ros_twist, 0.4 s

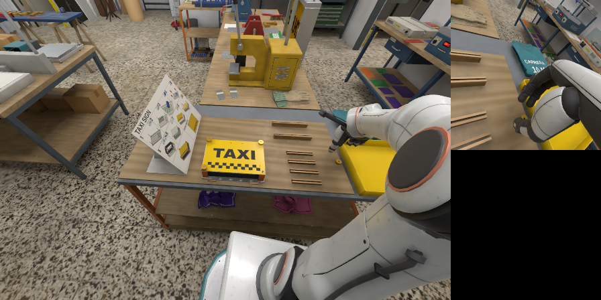R 598 -203 133, 7 0 -100, 81 -58 6, 34, tips 21 39 176, 34 94 178, 9 95 178, -14 57 94, -30 55 84. Base. Head 11 51. Camera 16 171 708, 62 13 -78, 20 -98 0

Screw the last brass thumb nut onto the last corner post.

twist: {linear: {x: 0.001, y: -0.049, z: -0.003}, angular: {x: -0.02, y: 0.01, z: 0.36}}
gripper: {position: 0.034}
thumb: {thumb_x: 0.000, thumb_y: 0.000, thumb_z: 0.000}
index: {index_x: 0.000, index_y: 0.000, index_z: 0.000}
middle: {middle_x: 0.000, middle_y: 0.000, middle_z: 0.000}
ring: {ring_x: 0.000, ring_y: 0.000, ring_z: 0.000}
little: {little_x: 0.000, little_y: 0.000, little_z: 0.000}
cmd_vel: {linear: {x: 0.000, y: 0.000}, angular: {z: 0.000}}
head: {pan: 0.00, tilt: 0.00}
